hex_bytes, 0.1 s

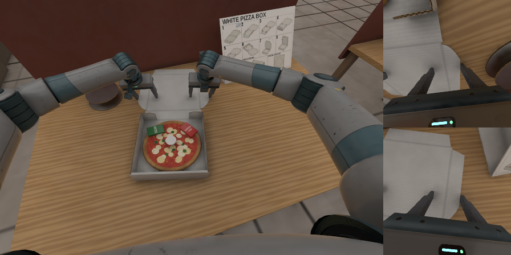R 43 610 631, -6 93 37, 100 6 3, 85. L -221 611 621, 3 92 38, -100 6 -5, 84. Base. Head -6 54. Camera 629, 0 82 58, 100 0 0

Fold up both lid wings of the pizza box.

80F7DF7F077E7F97E258C7F27E27EE7887FC81F59B800800800800800
